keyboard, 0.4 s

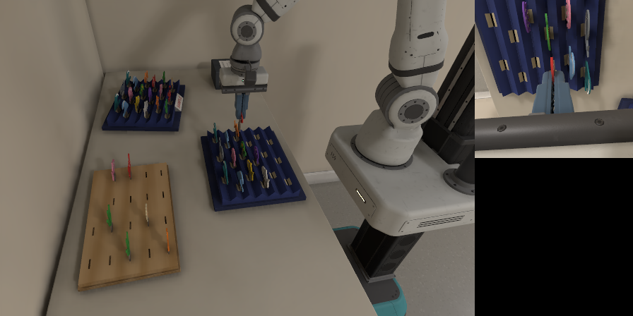R 33 439 686, -1 100 0, -98 -1 -20, 1. Base. Camera 590, 4 65 76, 100 -6 0

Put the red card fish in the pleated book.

> d26 f1 w21 x1
